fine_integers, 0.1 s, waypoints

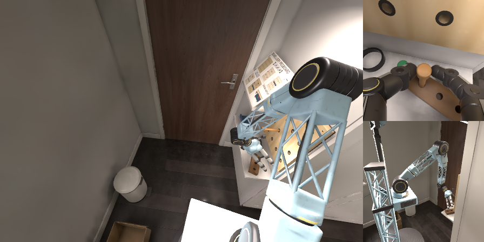R 644 -151 126, 26 -74 -62, -94 -33 0, 19, tips 0 -22 176, 30 124 158, 0 21 178, -30 125 157. Base. Camera 17 227 938, 66 20 -73, 29 -96 0
64379,-15107,12598,20029,-14111,9611,1942,0,-2193,17612,3035,12372,15790,0,2079,17799,-3034,12467,15704,0,0,0

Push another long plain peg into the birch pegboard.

64379,-15110,12798,20047,-13988,9570,146,0,507,16312,3034,11672,16390,0,-1921,15699,-3034,11667,16404,1,0,4
